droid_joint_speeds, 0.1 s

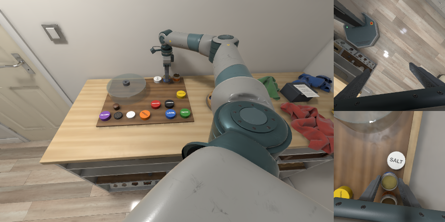R joints 83 67 -89 66 -90 84 -43, 600 -663 47, 0 0 -100, 67 -74 0, 56. L joints 0 116 14 130 118 -83 41, 379 422 272, 0 0 -100, 0 100 0, 128. Torso joints 730. Base. Head -51 49. Camera 104 -61 572, 42 -51 -75, -77 -64 0

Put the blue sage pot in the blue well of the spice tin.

[-0.01, 0.01, 0.00, 0.00, 0.00, 0.00, -0.06, 0.66, 0.00, 0.00, 0.00, 0.00, 0.00, 0.00, 0.00, 0.00, 0.000, 0.000, 0.000, 0.00, 0.00, 0.00]
